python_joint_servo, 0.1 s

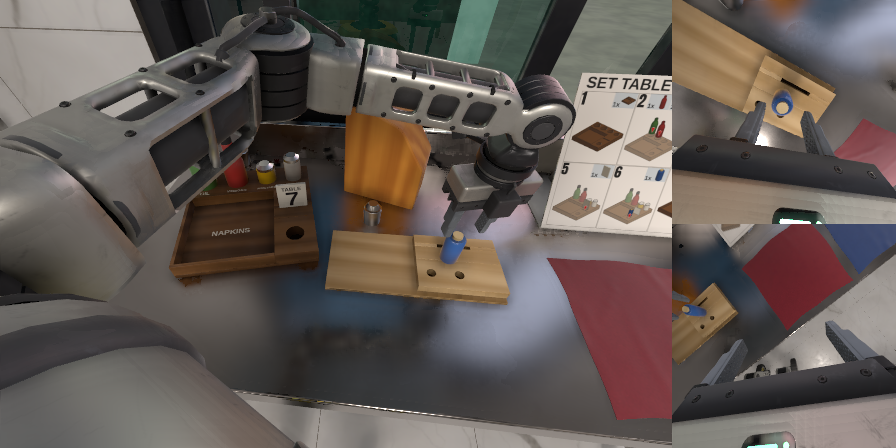R joints 131 72 -111 139 -92 82 -114, 365 -247 255, 43 0 -90, 0 -100 0, 110. L joints 92 14 -99 78 88 -83 106, 502 40 112, 7 7 -99, 66 -75 0, 50. Torso joints 472. Base. Head 32 47. Camera 107 43 474, 58 37 -73, 54 -84 0
right.servo_j([2.288, 1.257, -1.946, 2.426, -1.608, 1.433, -1.989])
right.gripper.move(0.110)
left.servo_j([1.601, 0.238, -1.734, 1.362, 1.534, -1.453, 1.847])
left.gripper.move(0.050)
torso.move(0.472)
base.move(0.000, 0.000, 0.000)
head.move(0.565, 0.820)

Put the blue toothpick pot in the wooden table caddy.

right.servo_j([2.288, 1.256, -1.946, 2.425, -1.607, 1.433, -1.989])
left.servo_j([1.586, 0.241, -1.741, 1.363, 1.522, -1.439, 1.847])
head.move(0.562, 0.818)
